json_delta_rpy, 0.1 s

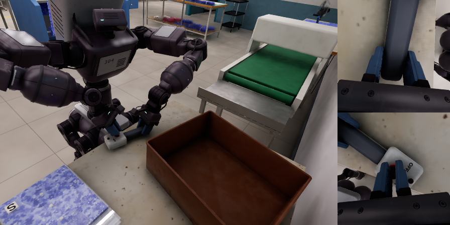R 540 -256 67, 45 24 -86, 47 -88 0, 10. L 581 -134 27, -11 -39 -91, -96 29 -1, 36. Camera 1052 -614 625, -47 66 -59, 77 63 9

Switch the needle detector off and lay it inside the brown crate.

{"right": {"position": {"x": 0.5, "y": -0.6, "z": 0.0}, "rotation": {"roll": 0.3, "pitch": 0.0, "yaw": 1.5}, "grip": 0.00}, "left": {"grip": 0.00}}
